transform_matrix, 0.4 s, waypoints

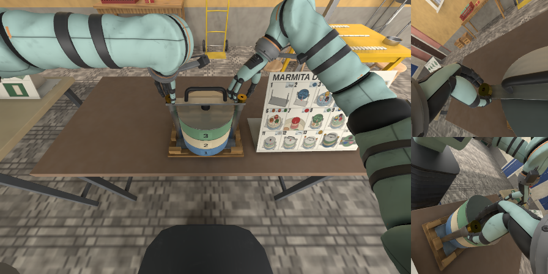R 527 -112 232, -1 0 -100, -41 91 0, 33, tips 13 16 105, 18 62 105, 3 62 105. L 527 113 233, 0 0 -100, -80 -61 0, 33, tips 13 -17 104, 18 -63 105, 3 -63 106. Base. Head 0 43. Camera 182 0 507, 57 0 -82, 0 -100 0
right matrix: -0.913 -0.408 -0.006 0.527 -0.408 0.913 -0.004 -0.112 0.007 -0.002 -1.000 0.232; gripper: 0.033; thumb: 0.013 0.016 0.105; index: 0.018 0.062 0.105; middle: 0.003 0.062 0.105
left matrix: 0.607 -0.795 0.004 0.527 -0.795 -0.607 -0.004 0.113 0.006 -0.001 -1.000 0.233; gripper: 0.033; thumb: 0.013 -0.017 0.104; index: 0.018 -0.063 0.105; middle: 0.003 -0.063 0.106
base: 0.000 0.000 0.000
head: 0.000 0.750

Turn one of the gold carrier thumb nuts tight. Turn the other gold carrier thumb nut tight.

right matrix: -0.957 -0.290 -0.008 0.527 -0.290 0.957 -0.003 -0.113 0.009 0.000 -1.000 0.232; gripper: 0.008; thumb: 0.014 0.034 0.101; index: 0.018 0.049 0.104; middle: 0.003 0.055 0.104
left matrix: 0.502 -0.865 -0.007 0.526 -0.865 -0.502 0.004 0.111 -0.006 0.004 -1.000 0.232; gripper: 0.023; thumb: 0.013 -0.025 0.104; index: 0.018 -0.056 0.104; middle: 0.003 -0.057 0.105
